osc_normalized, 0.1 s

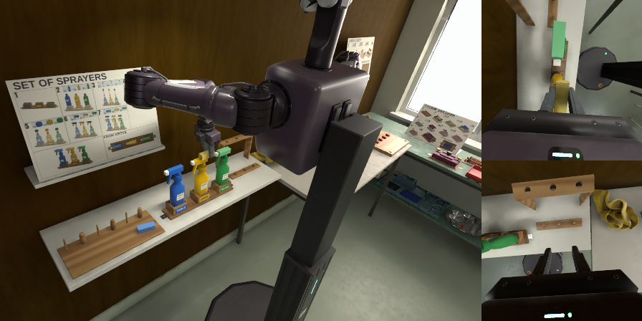R 413 -300 1052, 18 0 -98, -1 -100 0, 40. L 417 36 1058, 0 -18 -98, -100 1 0, 24. Base. Camera -351 731 1691, 55 -65 -53, -70 -70 13

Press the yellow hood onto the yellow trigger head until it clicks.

[0.000, 0.000, 0.000, 0.000, 0.000, 0.000, 0.27, 0.018, 0.021, -0.004, 0.001, 0.008, -0.007, 1.00, 0.000, 0.000, 0.000]
